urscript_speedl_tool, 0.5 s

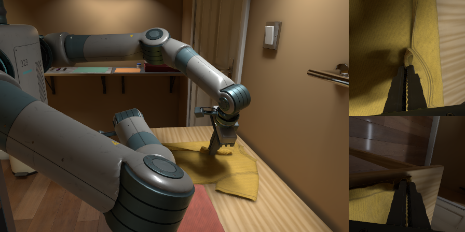R -143 412 810, -13 64 76, -11 -77 63, 4. L 146 410 796, -9 87 49, -15 -50 85, 4. Base. Camera 1215, 1 34 94, 100 -3 0

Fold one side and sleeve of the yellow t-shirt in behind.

speedl(in_tool([-0.001, 0.029, -0.004, 0.00, 0.01, 0.00]), a=5) # right
rq_move(183) # right
speedl(in_tool([0.001, 0.028, -0.006, 0.00, 0.00, 0.00]), a=5) # left
rq_move(183) # left
set_base([0.000, 0.000, 0.000])
